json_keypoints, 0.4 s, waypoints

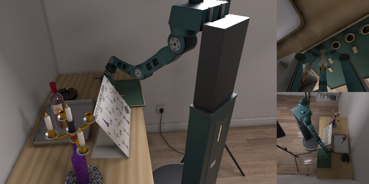R 606 68 53, 0 0 -100, -17 -99 0, 13, tips 0 -15 152, 13 8 153, -13 7 152. Base. Camera -511 856 901, 61 -59 -52, -70 -71 -2
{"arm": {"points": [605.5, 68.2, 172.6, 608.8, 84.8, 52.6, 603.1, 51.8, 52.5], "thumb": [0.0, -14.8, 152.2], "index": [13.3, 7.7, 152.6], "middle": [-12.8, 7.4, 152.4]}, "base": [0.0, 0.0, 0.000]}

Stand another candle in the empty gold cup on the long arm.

{"arm": {"points": [605.5, 68.2, 190.4, 607.7, 78.2, 70.4, 604.3, 58.4, 70.4], "thumb": [0.0, -2.7, 146.0], "index": [-2.1, -1.0, 143.4], "middle": [2.4, -1.2, 143.2]}}
